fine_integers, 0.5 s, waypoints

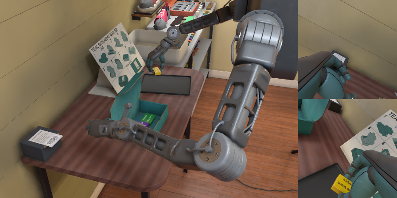R 517 -388 939, 0 0 -100, 80 60 -1, 28, tips 16 23 125, 21 66 125, 4 65 126, -13 65 122. L 552 223 1013, 36 -79 -50, -91 -42 0, 31, tips 15 -24 124, 21 -70 125, 4 -70 125, -12 -70 122. Base. Camera 71 1099 1741, 26 -80 -54, -95 -30 -2
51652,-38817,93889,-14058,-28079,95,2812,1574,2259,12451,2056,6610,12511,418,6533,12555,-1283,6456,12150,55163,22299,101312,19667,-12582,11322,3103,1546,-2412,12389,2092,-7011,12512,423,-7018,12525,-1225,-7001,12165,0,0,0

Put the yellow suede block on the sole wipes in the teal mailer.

46428,-26636,94608,-17752,-25846,9,1313,1572,3733,12159,2021,5837,12315,461,6038,12372,-1277,6181,12055,55170,22293,101329,19663,-12578,11348,3103,1564,-2375,12452,2073,-7035,12510,421,-7005,12520,-1215,-6944,12166,-4,-9,-1
